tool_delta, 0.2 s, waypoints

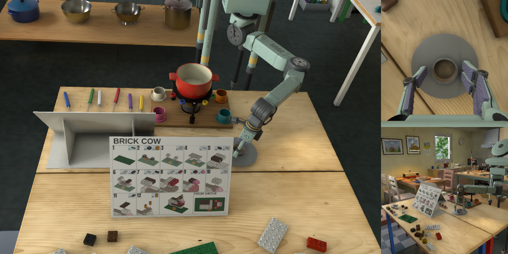R 312 1103 984, -16 98 8, 45 0 89, 76. Base. Camera 1139, 7 71 70, 100 -9 0

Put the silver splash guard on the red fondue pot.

R500500502 B500500500
